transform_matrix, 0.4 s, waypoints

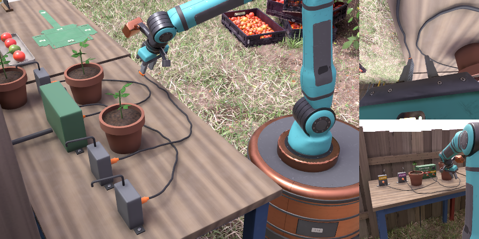R 615 -376 893, 1 -48 -88, 99 13 -6, 30. Camera 1392 873 1661, -49 -66 -57, -79 61 -2
matrix: -0.141 0.990 0.012 0.615 0.869 0.129 -0.477 -0.376 -0.474 -0.057 -0.879 0.893; gripper: 0.030

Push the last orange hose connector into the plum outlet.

matrix: 0.102 0.993 -0.057 0.571 0.874 -0.117 -0.471 -0.479 -0.474 -0.001 -0.880 0.846
